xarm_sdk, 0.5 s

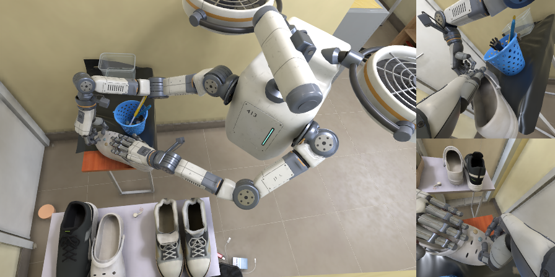R 366 -467 88, -25 25 -94, 97 5 -25, 6, tips 17 32 106, 18 62 108, 6 43 74, -10 40 66, -22 39 59. L 332 -327 48, 7 -33 -94, -6 94 -33, 31, tips 55 -104 74, 27 -144 97, 4 -155 99, -18 -145 97, -40 -122 87. Camera 587 52 931, -48 -20 -85, -57 81 13
right.set_servo_cartesian([366.0, -467.1, 87.5, -165.3, -14.7, 89.2])
right.set_gripper_position(52)
right.move_thumb(17.4, 31.9, 106.3)
right.move_index(18.2, 62.1, 107.8)
right.move_middle(6.2, 43.5, 74.2)
right.move_ring(-9.9, 40.4, 65.8)
right.move_little(-21.5, 39.3, 59.4)
left.set_servo_cartesian([331.9, -327.5, 47.8, -160.6, 2.5, -175.4])
left.set_gripper_position(271)
left.move_thumb(55.2, -104.0, 74.5)
left.move_index(26.6, -143.8, 96.8)
left.move_middle(3.9, -155.4, 99.4)
left.move_ring(-17.8, -144.8, 97.1)
left.move_little(-39.7, -121.9, 86.7)

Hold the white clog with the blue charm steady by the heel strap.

right.set_servo_cartesian([366.7, -466.6, 86.7, -165.3, -14.8, 89.3])
right.set_gripper_position(51)
right.move_thumb(17.3, 31.8, 106.3)
right.move_index(18.1, 62.3, 107.8)
right.move_middle(6.2, 43.5, 74.3)
right.move_ring(-9.9, 40.4, 65.9)
right.move_little(-21.3, 39.3, 59.5)
left.set_servo_cartesian([332.1, -319.1, 14.2, -161.4, 2.3, -175.4])
left.set_gripper_position(184)
left.move_thumb(55.1, -104.2, 74.5)
left.move_index(27.1, -143.2, 97.2)
left.move_middle(5.0, -151.9, 104.2)
left.move_little(-40.2, -123.7, 84.4)
